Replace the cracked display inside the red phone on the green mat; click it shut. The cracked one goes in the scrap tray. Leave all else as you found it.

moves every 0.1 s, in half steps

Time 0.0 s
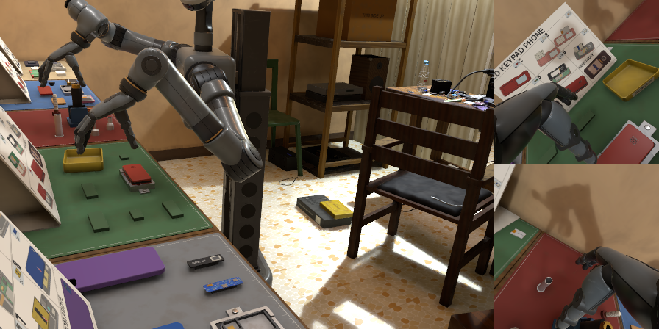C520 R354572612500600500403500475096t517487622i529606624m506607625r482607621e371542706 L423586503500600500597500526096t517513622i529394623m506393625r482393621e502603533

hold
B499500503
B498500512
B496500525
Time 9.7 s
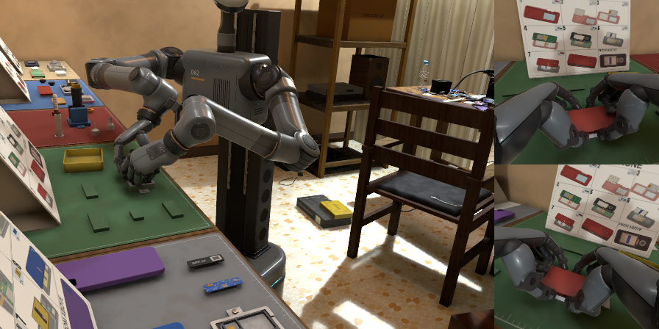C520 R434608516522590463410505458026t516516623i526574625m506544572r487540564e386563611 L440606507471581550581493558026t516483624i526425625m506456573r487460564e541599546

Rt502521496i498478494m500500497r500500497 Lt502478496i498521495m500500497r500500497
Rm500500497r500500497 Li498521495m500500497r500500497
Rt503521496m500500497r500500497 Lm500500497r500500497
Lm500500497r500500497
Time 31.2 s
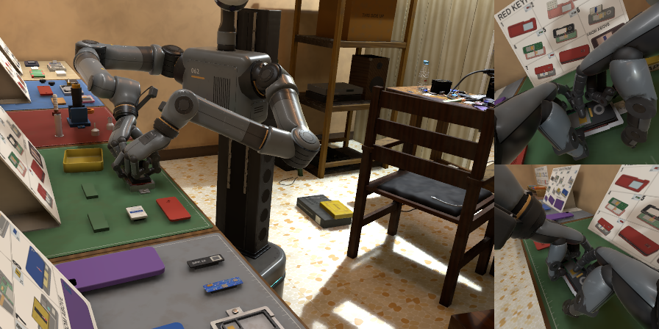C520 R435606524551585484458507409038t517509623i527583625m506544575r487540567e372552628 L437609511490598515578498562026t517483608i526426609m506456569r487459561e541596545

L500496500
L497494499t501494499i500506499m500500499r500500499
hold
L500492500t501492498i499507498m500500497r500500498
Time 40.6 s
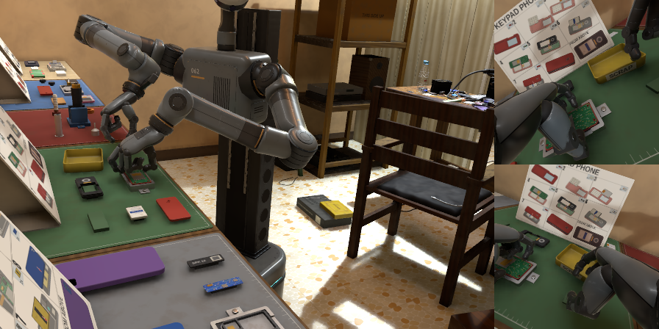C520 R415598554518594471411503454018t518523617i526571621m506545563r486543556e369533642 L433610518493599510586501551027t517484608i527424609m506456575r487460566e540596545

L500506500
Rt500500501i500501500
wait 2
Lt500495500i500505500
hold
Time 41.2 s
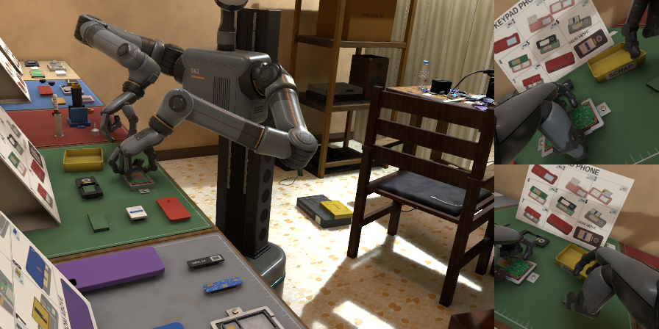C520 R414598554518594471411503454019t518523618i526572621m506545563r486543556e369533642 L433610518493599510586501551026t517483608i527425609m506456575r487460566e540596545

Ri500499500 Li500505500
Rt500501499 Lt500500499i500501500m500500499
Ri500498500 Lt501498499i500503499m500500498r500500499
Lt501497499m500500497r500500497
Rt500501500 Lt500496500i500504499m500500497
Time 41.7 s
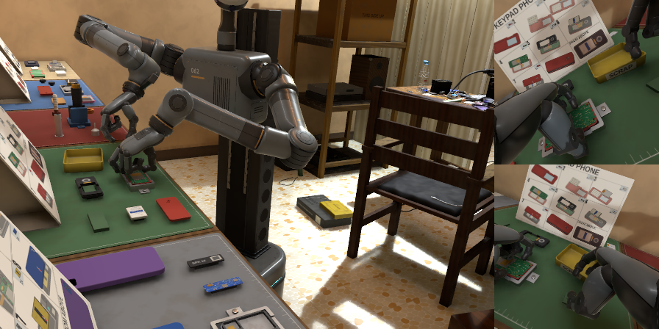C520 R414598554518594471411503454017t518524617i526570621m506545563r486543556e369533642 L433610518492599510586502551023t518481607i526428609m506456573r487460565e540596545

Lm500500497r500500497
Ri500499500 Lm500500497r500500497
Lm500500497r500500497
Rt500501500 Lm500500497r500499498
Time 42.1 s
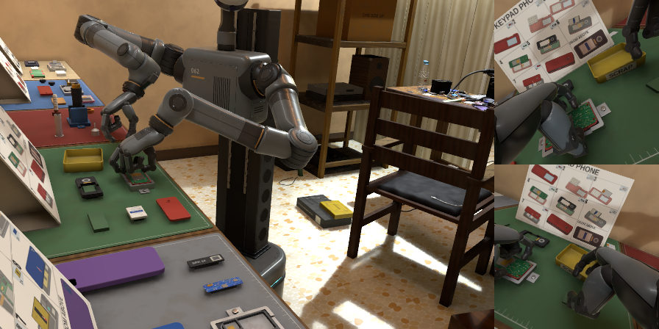C520 R415598554518594471411503454016t518525618i526569621m506545563r486543556e369533642 L433610518493599510586501551022t518480607i526428609m506456569r487460561e540596545

Rt499483499i501513494m500499512r500497511 L500500500
Rt499489491i501508489 L500494500
Rt500495490i501503490 L500484500i500504499m500500498r500499499
Rt500505492i500501495r500500502 L500476500t500496499
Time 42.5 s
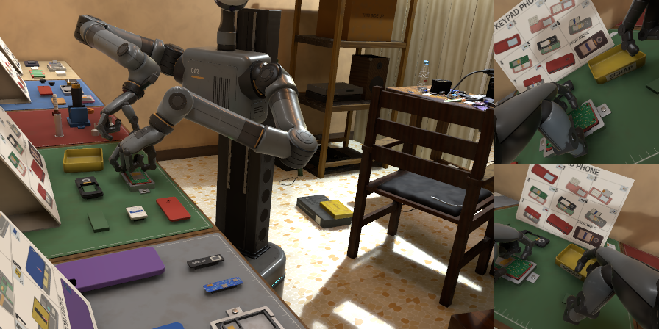C520 R414598554518594471411503454029t517515611i527576611m506544574r487540567e369533642 L433608518493599510586501551021t517480608i526429609m506456567r487459560e540595544

Rt500502497i500499498 L503468491500502500500
Rt500503499i500498500 L513460475500504500500
Rt500503499i500495499m500500499r500500499 L524468452500508500500
Rt500502500i500498500m500499500r500501500 L537486431500512500500
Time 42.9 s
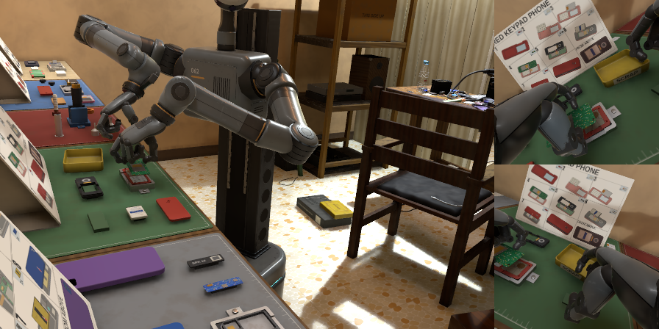C520 R414598554518594471411503454023t517519608i526573609m506544575r487540567e369533642 L436601513493599510587501548021t517480608i526429609m506456566r487458559e540591543

R510502480505502503500t500503499i500497499m500500499r500500499 L543498419502514499500
R528504445515508508500t500499500i500501500m500500501r500500501 L546502416499514498500
R543508419521512512500t500499500 L545502414499514498500
R549508411521514514500 L547504411500514500500
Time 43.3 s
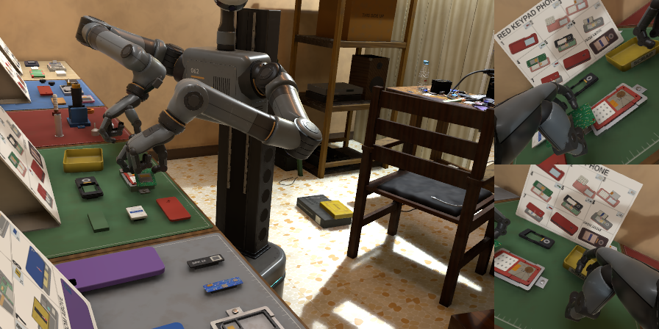C520 R419599544512597479409503459022t517520607i526573609m506544575r487540567e377533627 L445601495495599511592500539021t517480608i526429609m506456566r487458559e541587541

R547508413521514514500 L545502414500514500500
R546508416521512514500 L545500418499512498500
R541512426519510513500 L537498431499510498500
R535522438514510510500 L526500451498508501500
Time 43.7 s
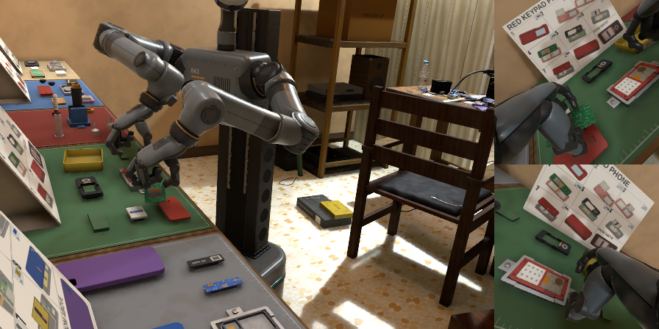C520 R429601526501600496405500468023t517519608i526573609m506544575r487540567e399537606 L455602478497599512596500529021t517480607i526429609m506456566r487458559e538583539

R521526462508506506500 L515500474498504501500
R508522485503502503500 L505498490
R499512498 L500498500499500498500
R498504501
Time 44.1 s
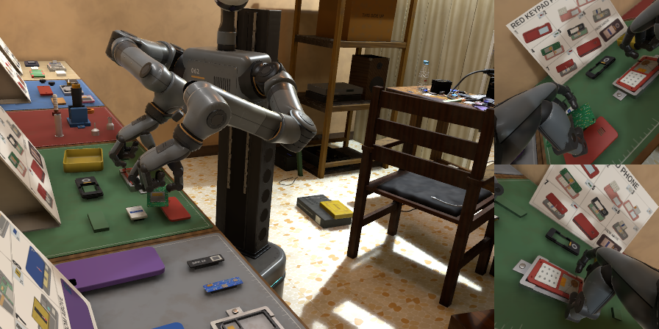C520 R432606521498600500404498471023t517519608i526573609m506544575r487540567e407541601 L456602474497599511596500527021t517480607i526429609m506456566r487458559e536581538

L500500500
hold
R498500501
R498500501
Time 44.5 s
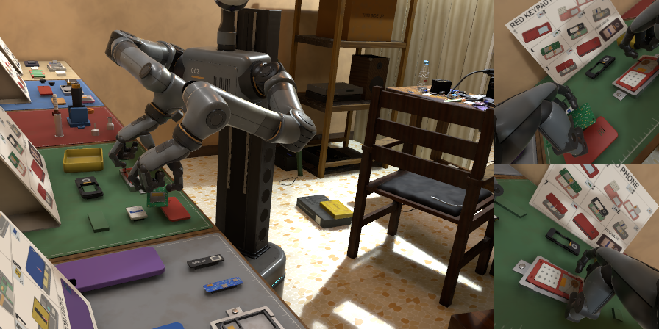C520 R432606521498600500404498471023t517519608i526573609m506544575r487540567e407541601 L456602474497599511596500527021t517480607i526429609m506456566r487458559e536581538

hold
hold
R500512500
R499524498497500499500
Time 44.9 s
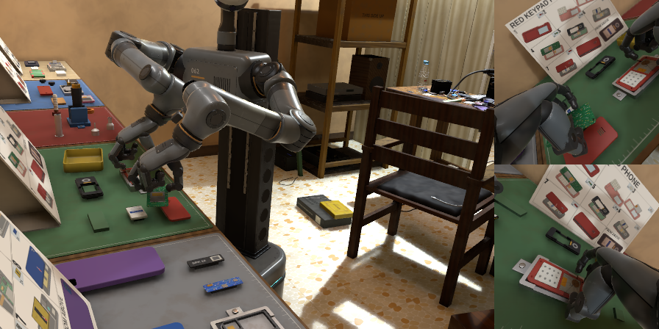C520 R431608521498600500404498471023t517519608i526573609m506544575r487540567e407541601 L456602474497599511596500527021t517480607i526429609m506456566r487458559e536581538

R499526498
R500520500
hold
hold
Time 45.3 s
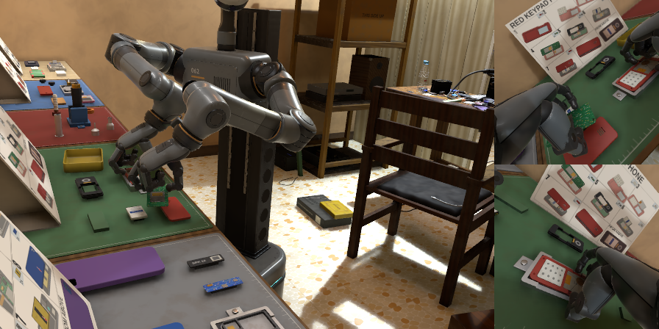C520 R431611521499600498404499471023t517519607i526573609m506544575r487540567e407543600 L456602474497599511596500527021t517480607i526429609m506456566r487458559e536581538

hold
Rt500502500i500498500
Rt500505500i500495500
hold
Ri500496500
Ri500496500
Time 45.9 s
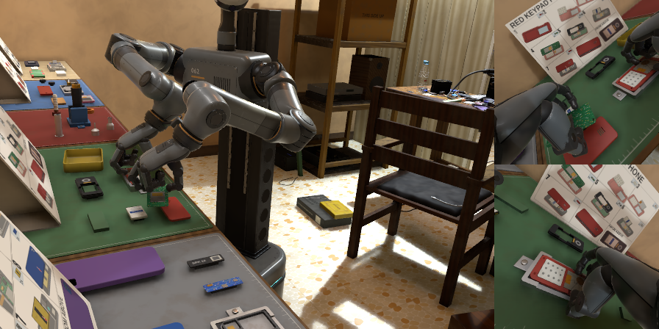C520 R431611521499600499404499471016t517523607i526568609m506544575r487540567e407543600 L456602474497599511596500527021t517480607i526429609m506456566r487458559e536581538

Rt500497500i500499500m500500499
Rt500500499i500498499m500500497r500500498
Rt500501500r500500497
R500502500t500503500i500498500m500500497r500500497
Rm500500497r500500497
Ri500497500m500500497r500500497
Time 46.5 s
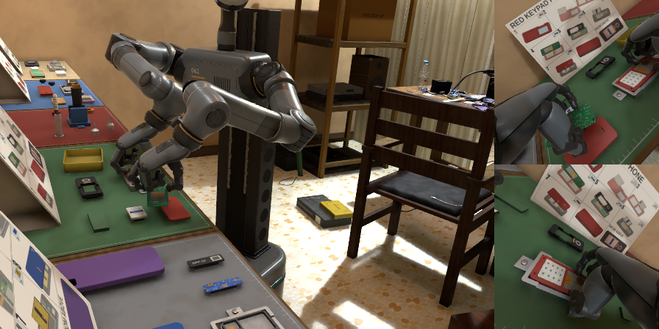C520 R432611521499600499404499471016t517523607i526568609m506544572r487540564e407543600 L456602474497599511596500527021t517480607i526429609m506456566r487458559e536581538

Ri500497499m500500497r500500497
Rm500500497
hold
R498496501r500501499
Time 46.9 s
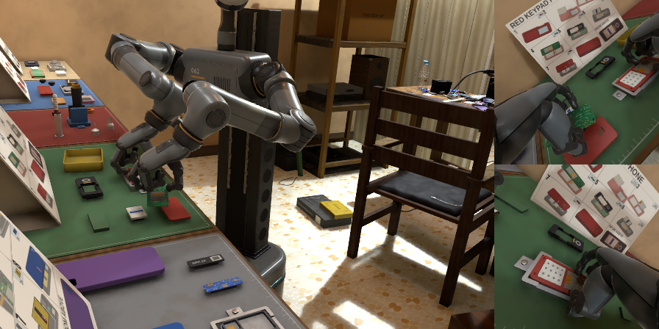C520 R432611521499600499404499470016t517524607i526568609m506544568r487540561e407543600 L456602474497599511596500527021t517480607i526429609m506456566r487458559e536581538

R498490501
R500480500
R498472501500502500500
R485468507500510500500
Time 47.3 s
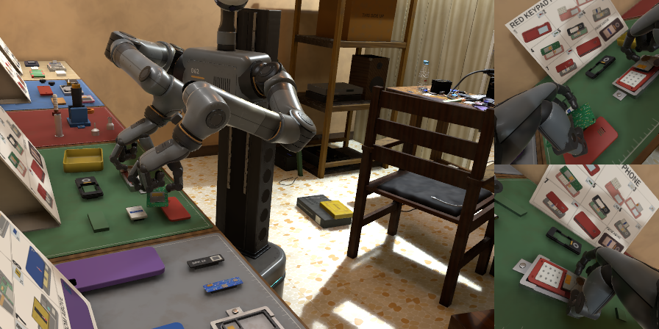C520 R431607521499600499404499471016t517524608i526568609m506544567r487541560e407541601 L456602474497599511596500527021t517480607i526429609m506456566r487458559e536581538

R473468513500520500500
R461478517500528500500
R456492521500532500500
R454500521502534499500
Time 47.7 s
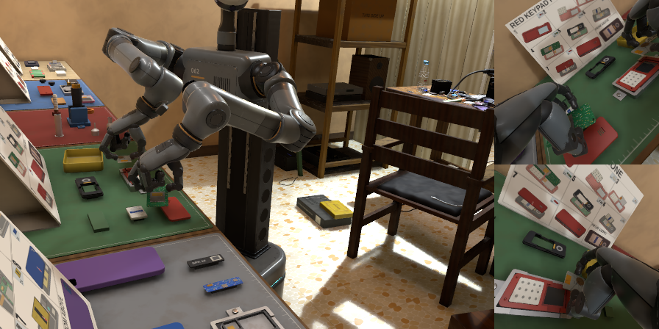C520 R424602524499600499401499490016t517524608i526568609m506544567r487541560e404539603 L456602474497599511596500527021t517480607i526429609m506456566r487458559e536581538

R454500521502534499500
R452498522501532502500
R453500524501532502500
R455500523500534500500e489498506
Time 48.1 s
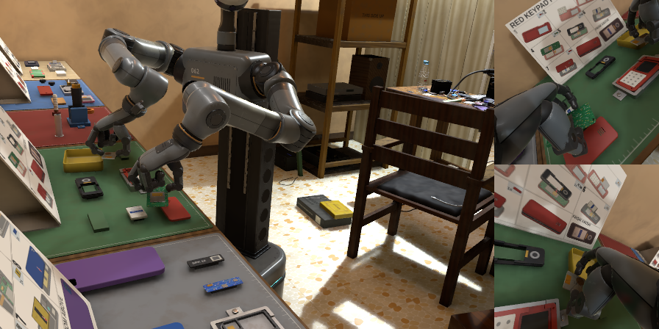C520 R414602529498600499401498515016t517524608i526568609m506544567r487541560e401540604 L456602474497599511596500527021t517480607i526429609m506456566r487458559e536581538

R454500521500534500500e492492507
R454496521500532500500e494486506
R454498521502532499500e496488506
R454498521500532500500e495490504
